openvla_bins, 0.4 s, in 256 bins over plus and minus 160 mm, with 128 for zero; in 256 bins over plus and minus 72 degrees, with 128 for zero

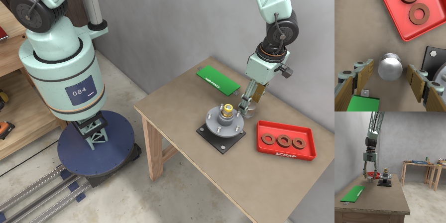R 334 -36 975, 0 63 78, -73 53 -43, 78. Base. Camera 805, 0 -63 -78

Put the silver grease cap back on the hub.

128 141 144 128 128 128 114 128 128 128
